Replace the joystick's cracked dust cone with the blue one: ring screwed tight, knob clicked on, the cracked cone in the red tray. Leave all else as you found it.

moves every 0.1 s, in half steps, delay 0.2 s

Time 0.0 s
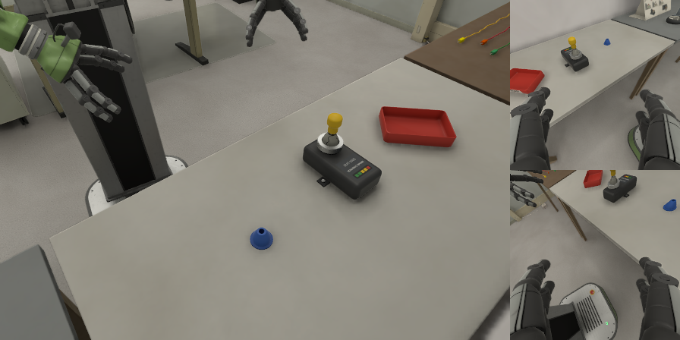C546 R425602408569570518504522402126t518426647i518574647m482574647r482426647e331582450 L514602470509558419400509496126t518574647i518426647m482426647r482574647e442569484

hold
B500505500
B500517500
R501500502 L501500502 B500530500
R509500506 B500539500
B500538500
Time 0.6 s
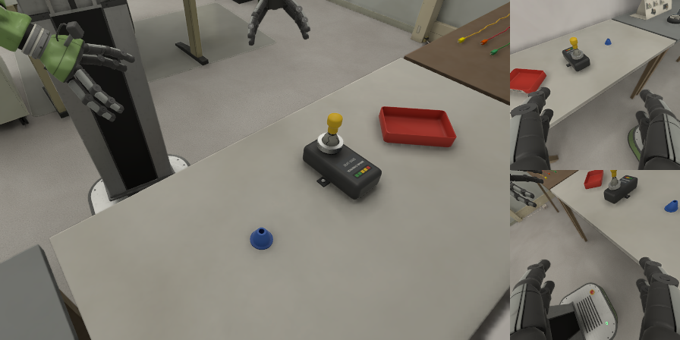C546 R427602410570569519504522403126t518426647i518574647m482574647r482426647e334582452 L517601472509558419401509496126t518574647i518426647m482426647r482574647e444569485

B500529500
B500514500
L484492492
hold
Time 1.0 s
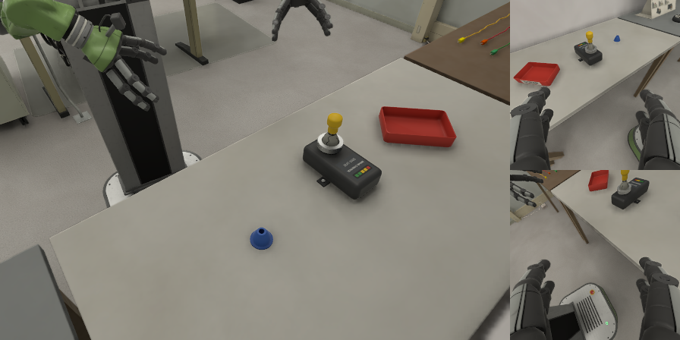C546 R444602419569570518504521402126t518426647i518574647m482574647r482426647e347582459 L533603481508557418400508496126t518574647i518426647m482426647r482574647e458569493

hold
hold
hold
hold
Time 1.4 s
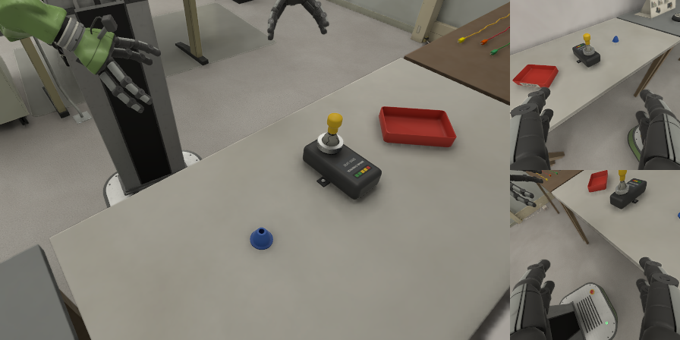C546 R439602417570569518504522403126t518426647i518574647m482574647r482426647e347581460 L529601479509558419401509496126t518574647i518426647m482426647r482574647e457569493

hold
hold
hold
R505498497t500502500i500498500m500498500r500502500 L499496496504506492500t500498500i500502500m500502500r500498500
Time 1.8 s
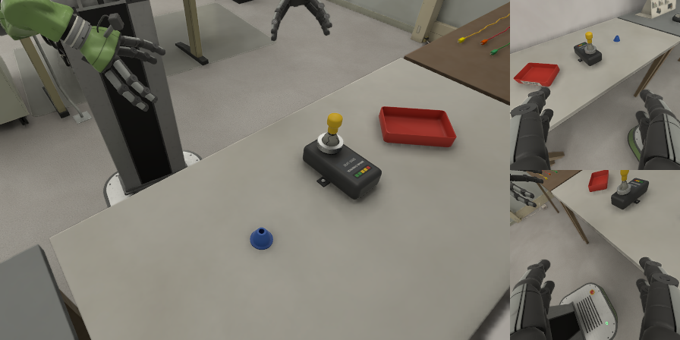C546 R442602418569570518504522402126t518426647i518574647m482574647r482426647e347582460 L531602480508558419400508496126t518574647i518426647m482426647r482574647e458569493

R519498496t500508500i500492500m500492500r500508500 L507498493507514483500t500492500i500508500m500508500r500492500
R536498492497502500500t500512500i500488500m500488500r500512500e506502488 L517496486514524471500t500488500i500512500m500512500r500488500e508520501
R552498487496504498500t500511500i500489500m500489500r500511500 L524494478519536457500t500489500i500511500m500511500r500489500
R569494483496504498500t500508499i500489499m500489499r500511499 L531492471524552444500t500492500i500511500m500511500r500489500
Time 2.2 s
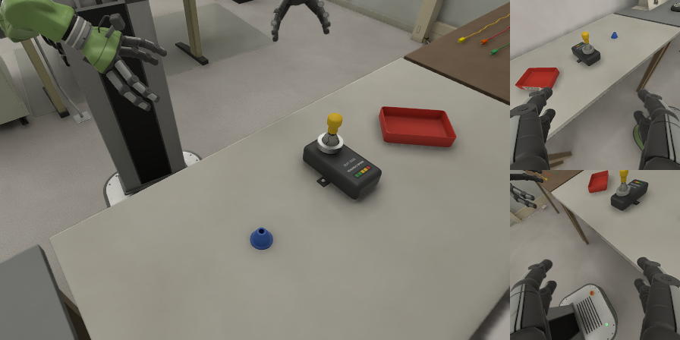C546 R444602417569570518504522402121t518432647i518568647m482568647r482432647e348582458 L531602479508560420402517503121t518569647i518431647m482431647r482569647e458570493

R583492478495504496500t500506500i500489500m500489500r500511500 L533492464530564435500t500494500i500511500m500511500r500489500
R591494477492504496500t500505500i500489500m500489500r500511500 L537490462530570432500t500495500i500511500m500511500r500489500
R596492476492504496500t500506500i500488500m500488500r500512500 L538488461531574434500t500495500i500511500m500511500r500489500
R599492477495504496500t500507500i500489500m500489500r500511500 L539488462531580436500t500493500i500511500m500511500r500489500e541498493
